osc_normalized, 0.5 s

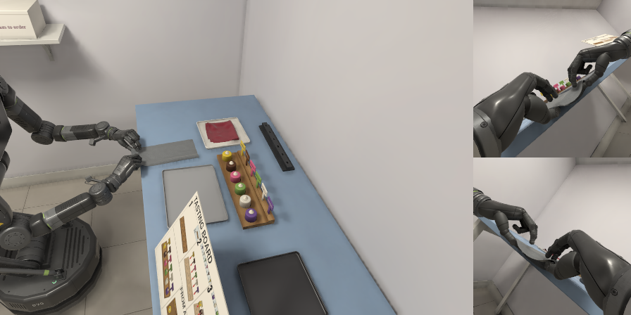R 561 -46 831, 60 61 -51, 36 36 86, 5, tips 15 37 123, 23 57 125, 6 58 124, -10 41 61, -21 40 54. L 562 47 830, 59 -62 -51, -36 37 -86, 18, tips 15 -30 124, 24 -63 125, 6 -63 126, -10 -40 66, -22 -39 60. Base. Camera 634 -1118 1770, 26 71 -66, 96 -29 7

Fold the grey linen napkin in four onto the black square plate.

[0.000, 0.000, 0.000, 0.000, 0.000, 0.000, 0.80, -0.001, 0.008, 0.001, 0.000, -0.004, 0.000, 0.000, -0.014, 0.003, 0.000, -0.005, 0.015, -0.001, -0.002, 0.016, 0.000, 0.000, 0.000, 0.000, 0.000, 0.000, 0.82, 0.001, -0.036, 0.003, 0.000, 0.026, 0.000, 0.000, 0.039, 0.003, 0.000, 0.000, 0.000, 0.000, 0.000, 0.000, 0.000, 0.000, 0.000]
